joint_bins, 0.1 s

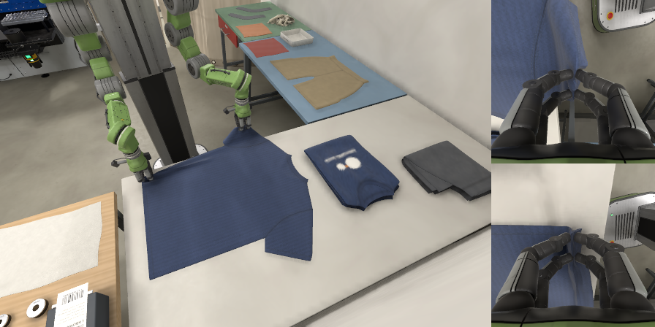R joints 5 -28 66 58 140 118 -34, 437 -232 29, 0 0 -100, -98 19 0, 2, tips 18 -10 145, 18 8 144, -18 9 144, -18 -8 144. L joints 12 -25 57 73 49 -133 26, 426 271 63, 0 0 -100, -98 19 0, 0, tips 19 9 144, 18 -7 144, -18 -8 144, -18 8 144. Torso joints 759. Base. Camera 1150 -164 817, -53 33 -78, 54 84 -1

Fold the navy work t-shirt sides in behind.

128 128 129 128 127 129 127 0 128 128 128 128 128 128 128 128 128 128 128 128 127 130 132 124 131 124 132 0 128 128 128 128 128 128 128 128 128 128 128 128 128 128 128 128
